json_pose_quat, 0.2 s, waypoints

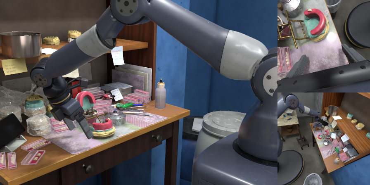R 613 127 43, -8 -43 -90, -100 7 5, 98. Camera -178 684 444, 66 -70 -28, -72 -69 1
{"arm": {"position": [0.613, 0.127, 0.043], "rotation": [0.182, 0.669, -0.708, 0.133], "gripper": 0.098}}

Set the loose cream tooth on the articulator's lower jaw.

{"arm": {"position": [0.616, 0.130, 0.044], "rotation": [0.157, 0.619, -0.760, 0.118], "gripper": 0.095}}
